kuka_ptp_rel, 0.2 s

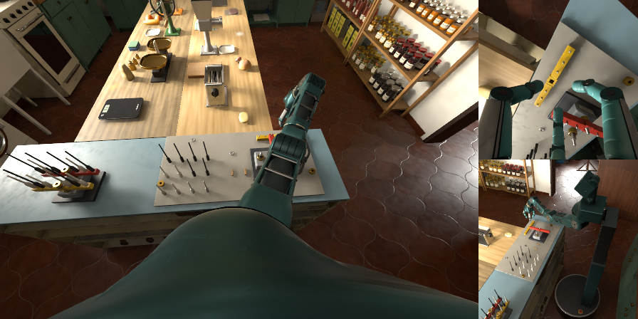R joints 30 60 45 19 -69 150, 647 -291 137, 0 0 -100, -100 3 0, 55, tips 0 -36 152, 30 18 152, -32 18 152. Torso joints 704. Base. Camera 99 -7 725, 53 -5 -85, -10 -100 0

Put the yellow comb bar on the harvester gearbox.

PTP_REL {A1 0.01, A2 0.06, A3 -0.18, A4 0.02, A5 0.10, A6 -0.04}
GRIP(55.6)
SET_torso({t1 -19.4})
